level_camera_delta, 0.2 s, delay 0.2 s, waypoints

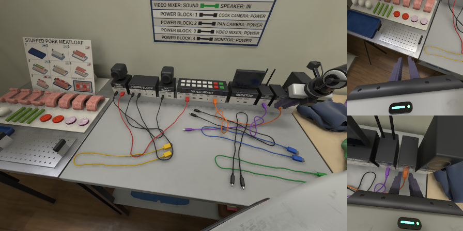R 508 426 493, 6 87 50, 99 0 -13, 25. L -475 338 141, -18 87 47, 93 0 36, 20. Base. Head -22 45. Camera 504, 0 71 71, 100 0 0

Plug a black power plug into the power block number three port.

R458465478503486500497 L500500500 B500500500 E501500
